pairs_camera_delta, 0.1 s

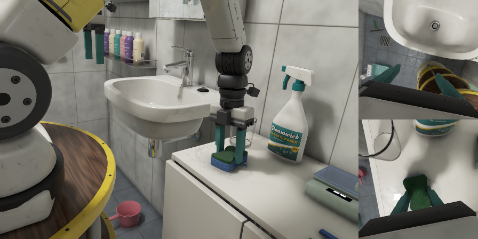R 139 101 724, 1 96 28, 71 19 -68, 50. L -302 -219 924, -6 94 34, 58 31 -75, 110. Camera 359, 6 -94 -34

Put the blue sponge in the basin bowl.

R: position x=+14 y=+6 z=-13 rotation rx=-0.1 ry=+0.1 rz=-0.2 grip=-1 | L: position x=+0 y=+0 z=+0 rotation rx=+0.1 ry=+0.0 rz=+0.0
